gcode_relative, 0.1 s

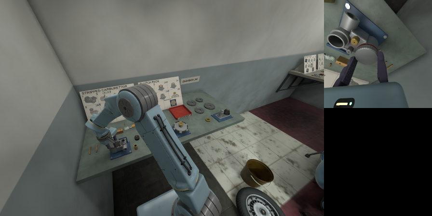R 491 296 898, 0 0 -100, -78 63 0, 51. Camera 21 152 1468, 74 -31 -60, -38 -92 0

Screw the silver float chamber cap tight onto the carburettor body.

G91 G1 X4.5 Y2.8 Z0.0 A0.5 B-0.2 C-12.4 S41.4
